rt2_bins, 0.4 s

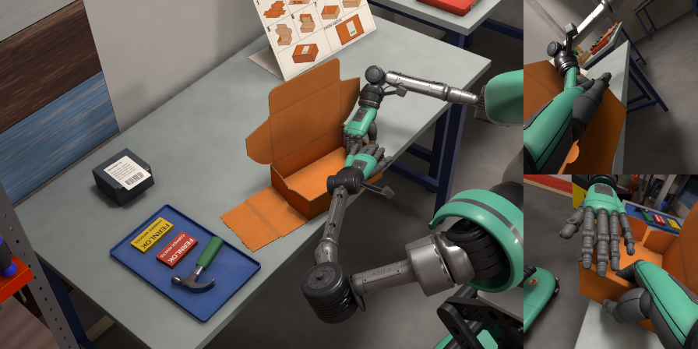R 554 -86 813, -38 8 -92, 4 100 7, 5, tips 15 42 123, 21 63 125, 4 61 125, -12 59 122, -28 60 109. L 486 -3 827, 14 -33 -93, -34 87 -36, 22, tips 55 -104 74, 25 -137 104, 5 -146 110, -14 -138 105, -40 -123 85. Base. Camera -291 1026 2140, 54 -46 -70, -70 -72 -6

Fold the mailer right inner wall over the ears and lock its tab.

0 128 128 128 128 128 128 255 128 128 128 128 128 128 128 128 128 128 128 128 128 128 128 147 157 136 137 131 105 186 128 128 128 130 123 123 128 121 122 125 125 126 128 128 128 128 128 128
